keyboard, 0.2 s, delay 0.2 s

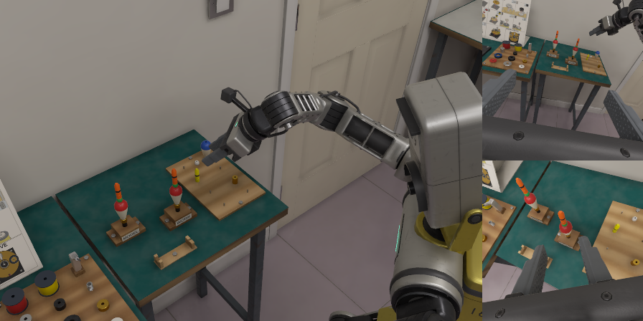R -55 754 879, -67 72 18, 26 0 97, 40. L 166 675 345, -60 23 76, 78 -1 62, 110. Base. Camera 998, 1 66 75, 100 -1 0

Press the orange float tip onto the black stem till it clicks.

esc
